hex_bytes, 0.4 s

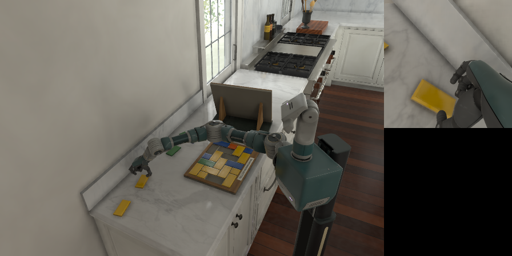R -342 1066 1165, 0 100 -2, -97 1 26, 35, tips 15 12 113, 15 81 112, 6 43 74, -10 40 66, -21 39 60. Base. Camera 1110, -4 55 83, 100 6 0

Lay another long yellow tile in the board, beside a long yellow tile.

8027F980D800800800A5C8028267BE800803804800800800800800800800800800800800800
